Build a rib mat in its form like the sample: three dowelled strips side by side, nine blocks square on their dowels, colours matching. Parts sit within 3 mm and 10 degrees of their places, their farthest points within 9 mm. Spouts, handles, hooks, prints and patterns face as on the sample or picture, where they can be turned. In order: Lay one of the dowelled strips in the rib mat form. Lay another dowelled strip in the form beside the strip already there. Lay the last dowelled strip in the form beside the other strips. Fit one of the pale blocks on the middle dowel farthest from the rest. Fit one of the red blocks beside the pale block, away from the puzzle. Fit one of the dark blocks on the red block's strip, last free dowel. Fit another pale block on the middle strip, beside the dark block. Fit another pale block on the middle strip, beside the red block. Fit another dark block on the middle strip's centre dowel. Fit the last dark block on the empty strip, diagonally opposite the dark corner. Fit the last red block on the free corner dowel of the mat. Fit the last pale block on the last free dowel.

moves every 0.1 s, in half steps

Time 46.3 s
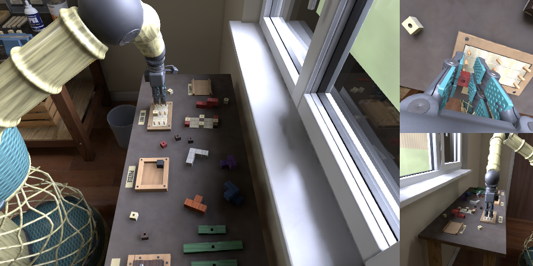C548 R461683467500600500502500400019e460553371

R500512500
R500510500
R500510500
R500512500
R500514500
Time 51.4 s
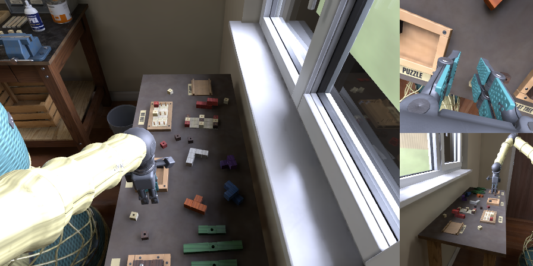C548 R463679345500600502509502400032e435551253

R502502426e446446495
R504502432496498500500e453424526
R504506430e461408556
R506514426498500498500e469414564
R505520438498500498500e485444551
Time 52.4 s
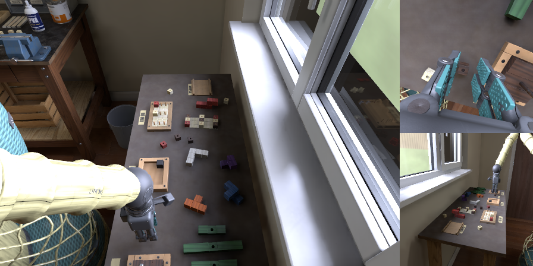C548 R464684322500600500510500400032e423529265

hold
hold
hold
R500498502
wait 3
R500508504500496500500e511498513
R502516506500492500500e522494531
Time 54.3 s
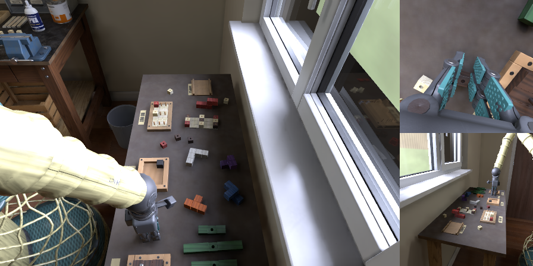C548 R465692323500600500515500401019e432527280

hold
hold
hold
R498486500
R498468504
R497450522
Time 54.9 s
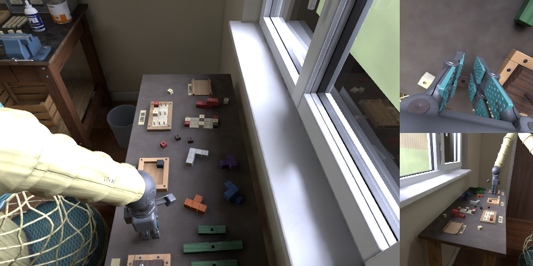C548 R465688323500600500515500401019e429525279

R496442544e468476496
R496452568500502500500e487480521
R496470582500504500500e510484544
R497486588
R497494590502502500500
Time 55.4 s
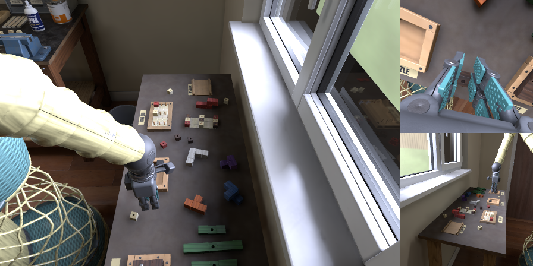C548 R464679343500600499513499401019e428519288

R495498588502504500500e528498567
R495498590
R495500596502504502500
R495500602
R496500608502504500500e524502585
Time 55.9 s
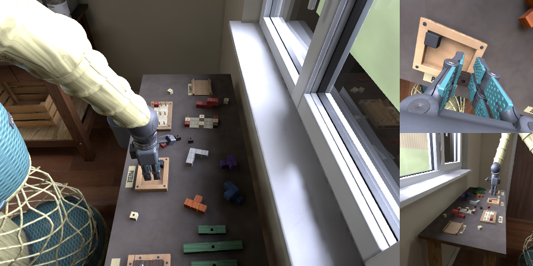C548 R463678369500600499510499401019e435518310

R494500608502504500500e522506583
R496500608502504500500e518508581
R496500608502504500500e516510579
R496500608502504500500e514510579
R496500606502504500500e512512577
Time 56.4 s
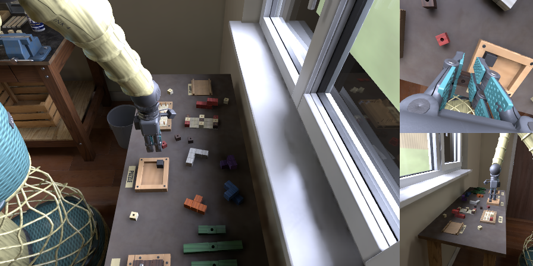C548 R462678398500600499506499400019e440520334

R496500606502504500500e508514576
R496500608502504500500e506516576
R496502606e506520574
R495504604502504500500e506522574
R495510594
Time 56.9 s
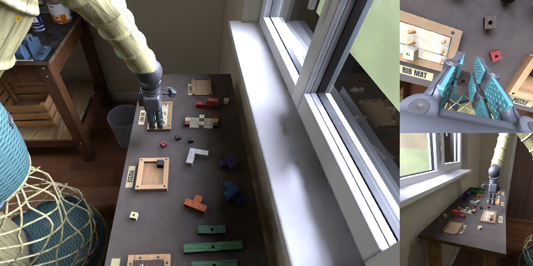C548 R461679427500600499503499400019e441525355

R496516578502502500500
R499516554502502500500
R500514530
R501508512
hold
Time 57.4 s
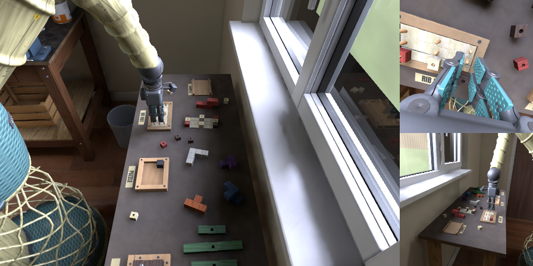C548 R461683437500600500502500400019e442529367

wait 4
R500500498
hold
hold
hold
R500502500
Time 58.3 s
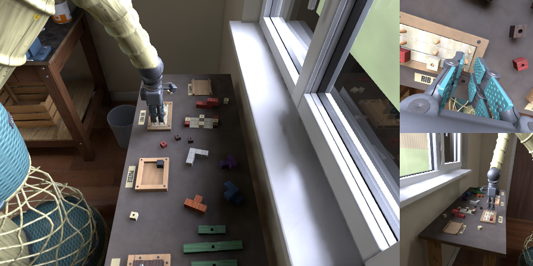C548 R461683437500600500502500400019e442529366

R502506500
R502510500
R500510500
R500510500
R500508502
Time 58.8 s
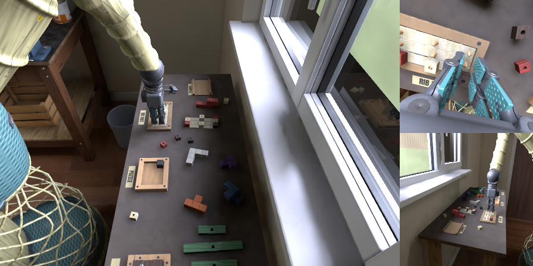C548 R461685437500600500502500400019e443530368

R500510500
R498514500e506508506
R498514500
R500516500
R500518500
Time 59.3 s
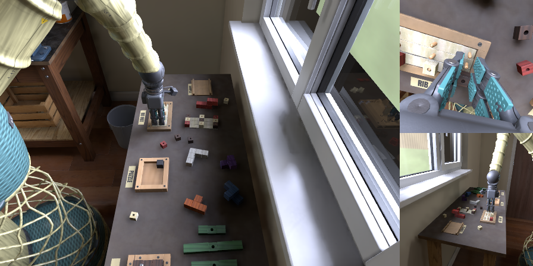C548 R461687437500600500502500400019e444532368

R500518500
R500518500
R498518500
R498516500
hold
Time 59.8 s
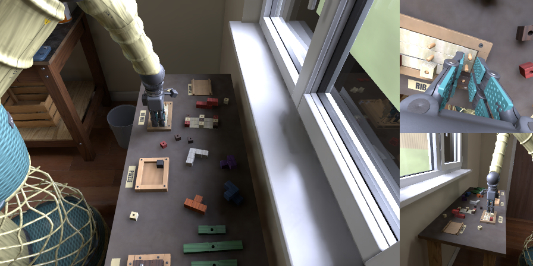C548 R461689437500600500502500400019e445533370

hold
R498506500
R496500500
hold
R496500500500500500510
R498500500500500500509
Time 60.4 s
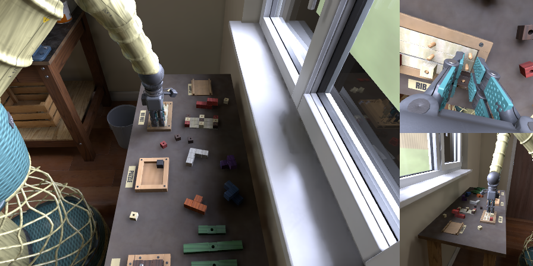C548 R461689437500600500502500400019e444532370

hold
R500498500
R500496500
R500486500
R500474496
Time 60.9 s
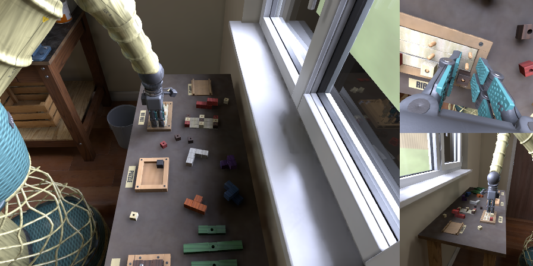C548 R461688437500600500502500400028e443532370

R499460476
R497454452500502500500e489466439
R496464430500504500500e488466431
R496480418500504500500e489472437
R495492414500504500500e491474440
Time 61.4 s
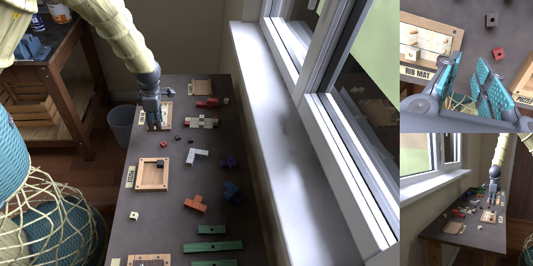C548 R460679423500600501500501400028e440523355

R495496414498504500500e491478444
R495498412498506500500
R495500412
R495500406498504500500
R495500400498506500503e487484435
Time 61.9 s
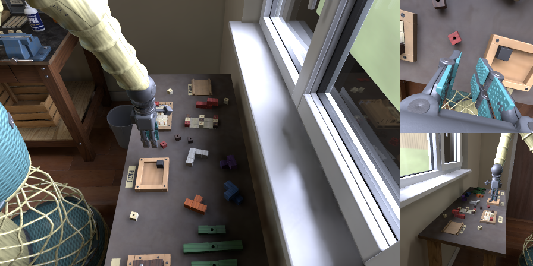C548 R459678399500600500495500400028e437518340

R495500396498506500500e486486429
R497500396500506500500e482486433
R496500394500506500500e478484433
R495500396498506500500e478486433
R495500396e478490433
